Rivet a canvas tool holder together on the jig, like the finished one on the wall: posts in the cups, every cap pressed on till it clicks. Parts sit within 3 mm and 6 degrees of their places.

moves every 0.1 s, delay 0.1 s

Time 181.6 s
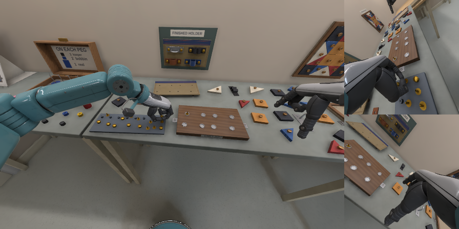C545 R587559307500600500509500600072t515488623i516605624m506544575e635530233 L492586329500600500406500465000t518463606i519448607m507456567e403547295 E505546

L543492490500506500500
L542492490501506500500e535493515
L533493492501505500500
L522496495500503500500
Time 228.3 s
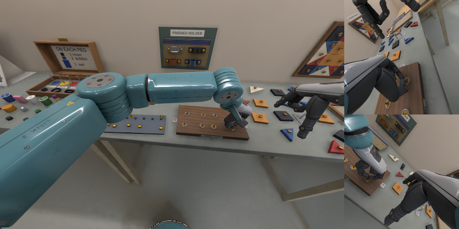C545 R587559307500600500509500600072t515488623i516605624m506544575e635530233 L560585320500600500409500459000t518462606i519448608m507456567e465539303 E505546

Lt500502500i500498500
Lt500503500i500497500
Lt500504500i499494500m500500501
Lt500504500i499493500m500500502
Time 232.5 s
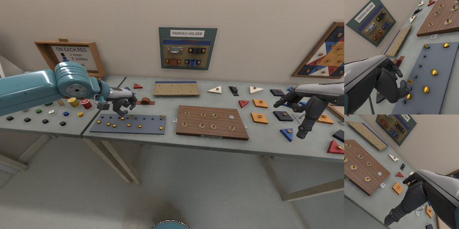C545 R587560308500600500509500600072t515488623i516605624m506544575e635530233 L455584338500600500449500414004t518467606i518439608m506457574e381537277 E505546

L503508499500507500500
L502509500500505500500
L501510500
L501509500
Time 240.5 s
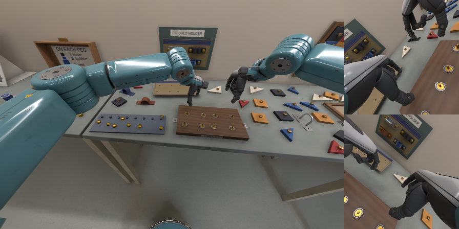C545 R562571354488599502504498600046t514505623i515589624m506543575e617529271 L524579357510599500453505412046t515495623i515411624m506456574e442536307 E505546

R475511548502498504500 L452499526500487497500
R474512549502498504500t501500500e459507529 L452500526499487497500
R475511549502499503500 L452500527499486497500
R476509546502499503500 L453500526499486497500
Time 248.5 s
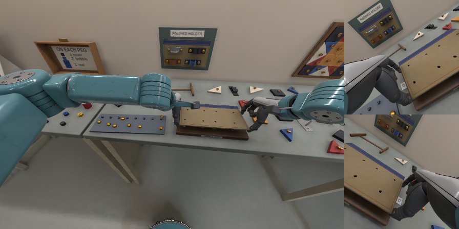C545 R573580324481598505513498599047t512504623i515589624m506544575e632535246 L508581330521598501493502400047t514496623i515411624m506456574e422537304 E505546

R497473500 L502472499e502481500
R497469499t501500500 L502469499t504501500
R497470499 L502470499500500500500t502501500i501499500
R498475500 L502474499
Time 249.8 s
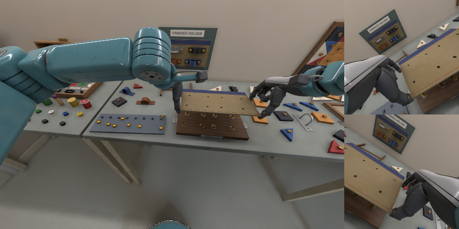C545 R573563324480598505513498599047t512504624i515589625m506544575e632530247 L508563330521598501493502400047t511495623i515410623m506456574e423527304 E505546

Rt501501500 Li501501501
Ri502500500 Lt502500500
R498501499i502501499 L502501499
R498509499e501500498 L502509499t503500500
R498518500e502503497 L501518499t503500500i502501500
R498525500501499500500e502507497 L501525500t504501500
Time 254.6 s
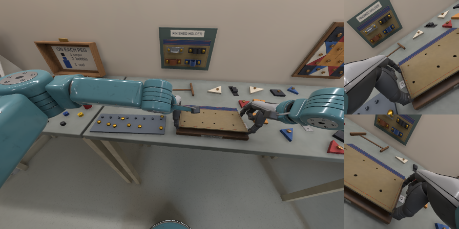C545 R573584323479598506513497599047t514504623i515589624m506544575e633537245 L508584330520598502493503400047t512495624i515411624m506456574e423538305 E505546

R500503500499496501500t499501500 L501501500500504500500
R501503500499495500500 L501501500500505500500
R501502500499495500500 L501501500499505500500t500501499
R501502500498495500500 L500501500499505500500
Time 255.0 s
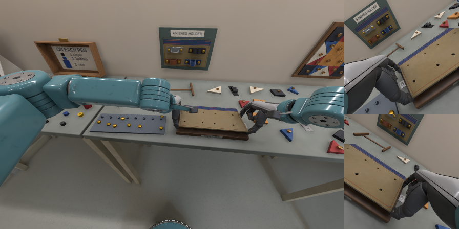C545 R573585323478598503509499600046t515505623i515589624m506544575e633537245 L508584330520598500488502401047t513496624i515411624m506456574e422538304 E505546

R501502501498494500500 L500500500499505500500
R500501501499494500500 L500500500499505500500i503500500
R500501500499495501500t501499500i502500500 L500500501499505500500t502500501
R500501500498495501500t502499500 L500500500499506500500
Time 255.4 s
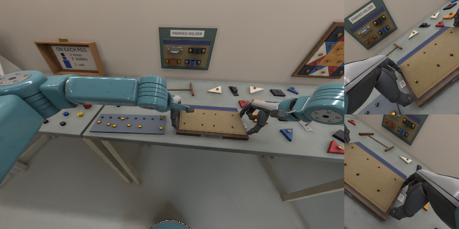C545 R574585323478598500502501600046t513505623i515589624m506544575e633536244 L507585330519598497482500402047t513496623i515412624m506456574e420538304 E505546

R500501500498495500500 L500499500499505500500i502499501
Ri502501500 Lt501499500
hold
hold
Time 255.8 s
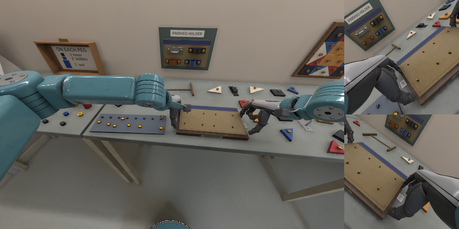C545 R574585323478598497498503600047t515505623i515589624m506544575e633536244 L507585330519598495478499402047t515496624i516411625m506456574e419538303 E505546

R500501500 L499500500
R502500501 L497500501i501499500
R505500501499499500500 L495500501
R507500500 L494500501500501500500
R505500499 Li499500500
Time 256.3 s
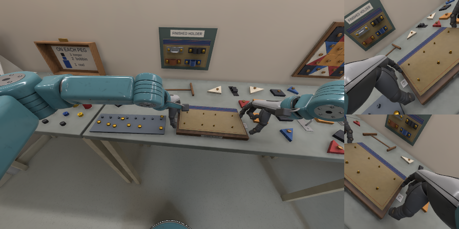C545 R575585323478598496498503600047t515505623i517589624m506544575e633536244 L506585331519598495478499403047t515495624i516411625m506456574e417538303 E505546

Ri499500500 L498500500
hold
Ri498500500
R501499500i499500500 L500498500
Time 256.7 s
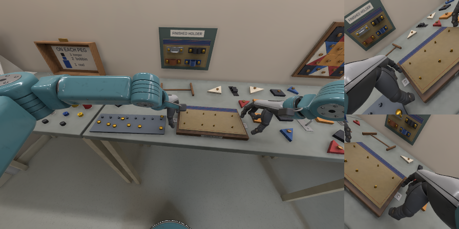C545 R576585323478598496497503600047t515505623i516589624m506544575e633536243 L504585331519598495477499403047t515495624i516410625m506456574e416538302 E505546

R502491500 L497490500
R505481499500502500500t500501498i500497495 L492481500
R509478495499511499500t500505493i500491487 L476478498501499501500
R512480492498521498500t501511484i501488484 L460481495501498503500e468485485
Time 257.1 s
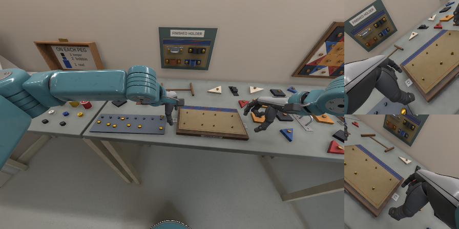C545 R578579323478598497500503600045t515505622i515587621m506544575e633535242 L502579330519598495477500403047t515495624i516411625m506456574e414536302 E505546

R514482490497528497500t501511486i501490489e500489499 L451483493500497504500
R515483490497531497500t501511490i501497495 L448485493500497505500
R516485490497531497500t500503496i500497499 L448486493500497505500
R516486490497531497500t500504499i500497500 L448487493500497505500
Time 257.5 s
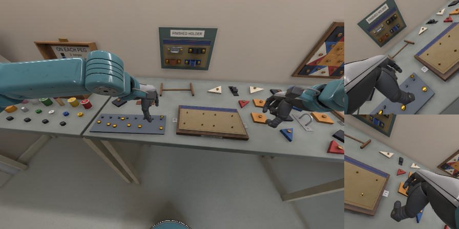C545 R584572319481598501540507591026t516519607i516576608m506544575e634532242 L481572328513599497481500402047t515495624i516411625m506456574e399531294 E505546

R516485490497530497500t500502499i500497499m500500499 L448487494501497504500
R514486490497528497500t501510498i502490497m500500497 L449486494501497504500
R511489492497522497500t500501500i500499500m500499500 L449486493500497505500
R507493495497516498500t501506499i501493499m500499499 L449486493500497505500
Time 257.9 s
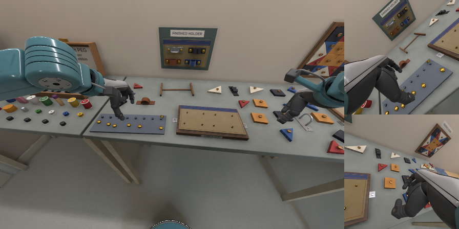C545 R591566315486599504574507567017t517524606i517569606m506544573e632529245 L459566325508600499486500401047t515495624i516411625m506456574e384530280 E505546

R504497498t500496501i499504502m500500502 L449487493501497504500
R501499499 L451488494500497504500
R500500499500500500500 L462490495500498504500
L475493497500498503500
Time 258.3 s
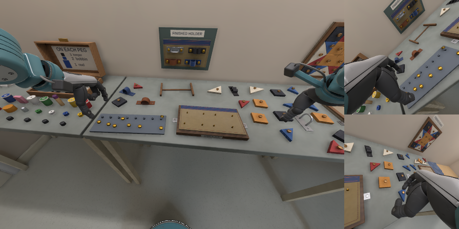C545 R593565314488599504581508559020t517522606i517571608m506544574e631527248 L437561322502600500490500401047t515495624i516411625m506456574e373531263 E505546

L487496499
hold
hold
hold
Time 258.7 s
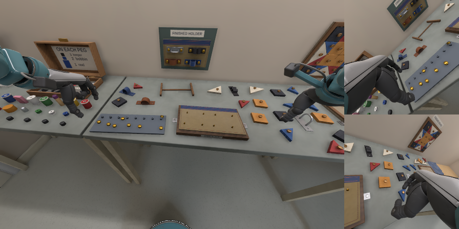C545 R592565314488599504581508558022t517521606i517572608m506544575e631527248 L432560322500600500491500400047t515495624i516411625m506456574e371531258 E505546

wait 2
B504506506
B510516516
B517528527
B523538536
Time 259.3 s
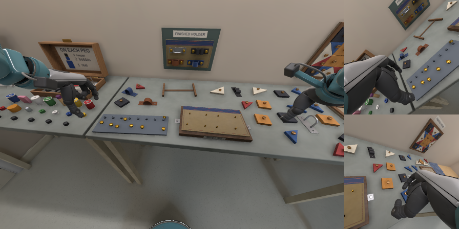C545 R592565314487599504581508559022t517521606i517572608m506544575e630528248 L432559322500600500491500400047t515495624i516411625m506456574e370531259 E505546

B527546543
B529551548
B530553550
B530552549
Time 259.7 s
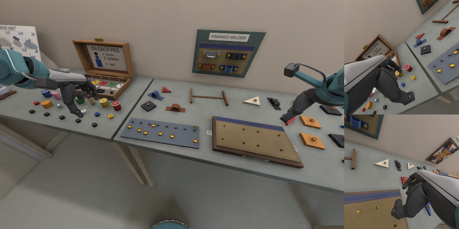C545 R592565314488599504581508559022t517521606i517572608m506544575e631527248 L432560321500600500491500400047t515495624i516411625m506456574e371531258 E505546

B529549546
L501500499 B525543541
B520534534
B515524525
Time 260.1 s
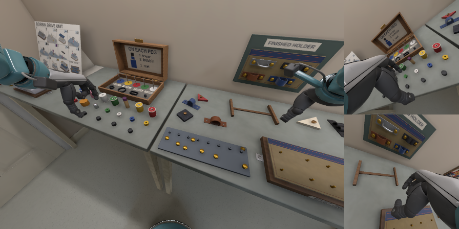C545 R593565313488599504581508558022t517521606i517572608m506544575e631527247 L433560321500600500491500400047t515495624i516411625m506456574e371531258 E505546

R502500499 B508513514
hold
hold
hold
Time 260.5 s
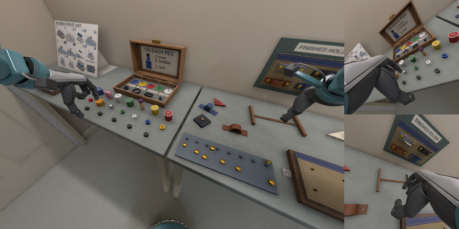C545 R593565314488599504581508558022t517521606i517572608m506544575e631527248 L433560321500600500491500400047t515495624i516411625m506456574e371531258 E505546

hold
hold
hold
hold
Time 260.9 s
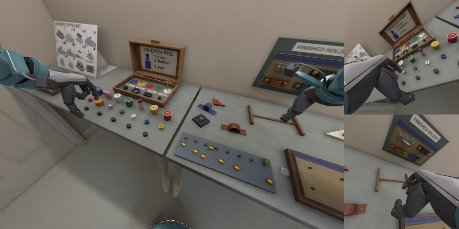C545 R592565314488599504581508559022t517521606i517572608m506544575e631527248 L433560321500600500491500400047t515495624i516411625m506456574e371531258 E505546

hold
E494500
E477500
E449500
E418500
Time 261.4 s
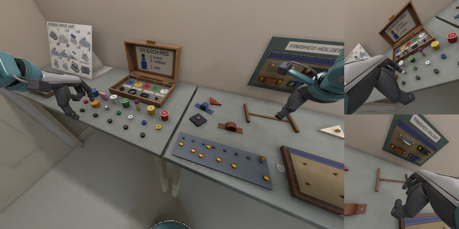C545 R588565318487599503577508563022t517521606i517572608m506544575e630527255 L428560318500600500497500400047t515495624i516411625m506456574e370531251 E502546

E389500
E366500
E351500
E346500
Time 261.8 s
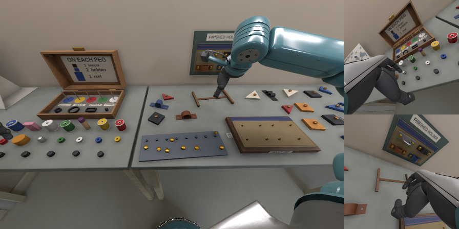C545 R536565348487599497539508592022t517521606i517572608m506544575e603527312 L395560273500600500544500410047t515495624i516411625m506456574e375531187 E474546

E350500
E364500
E386500
E415500
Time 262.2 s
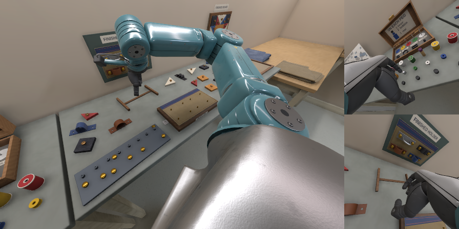C545 R458565346492599490476508597022t517521606i517572608m506544575e534527356 L391560200500600500589500454047t515495624i516411625m506456574e426531120 E438546

E449500
hold
hold
hold
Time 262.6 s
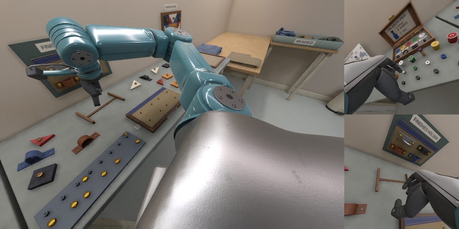C545 R433565333494599488455508589022t517521606i517572608m506544575e504527360 L400560176500600500597500476047t515495624i516411625m506456574e453531105 E424546

hold
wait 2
R503502509500503500500
R505505521501506499500
R509508534501510499500
